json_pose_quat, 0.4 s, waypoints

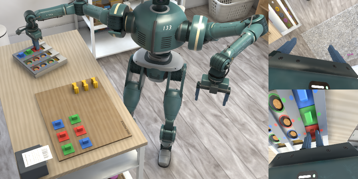R 66 -741 901, 0 0 -100, -51 -86 0, 15. L 441 327 1086, 0 0 -100, 0 100 0, 110. Base. Camera 1539 248 2092, -72 -18 -67, -26 97 2
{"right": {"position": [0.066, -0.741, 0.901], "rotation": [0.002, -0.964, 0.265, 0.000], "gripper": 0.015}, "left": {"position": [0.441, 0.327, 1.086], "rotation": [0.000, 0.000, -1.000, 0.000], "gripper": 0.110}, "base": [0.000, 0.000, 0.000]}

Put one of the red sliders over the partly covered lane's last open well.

{"right": {"position": [0.069, -0.742, 0.901], "rotation": [0.000, -0.964, 0.265, -0.001], "gripper": 0.009}}
